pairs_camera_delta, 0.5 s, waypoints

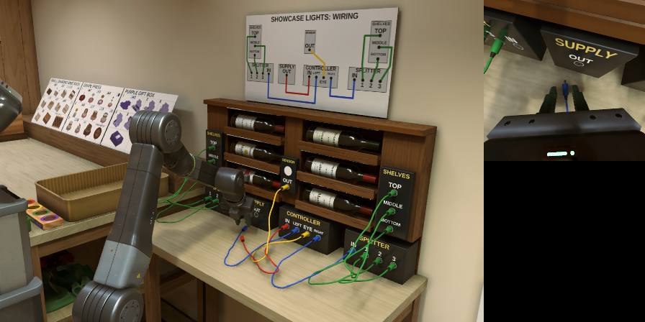R 5 217 1501, 18 69 70, 93 11 -35, 30. Base. Camera 1414, 1 -97 -26

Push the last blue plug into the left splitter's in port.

position x=+0 y=+19 z=+5 rotation rx=-0.1 ry=+0.1 rz=+0.2
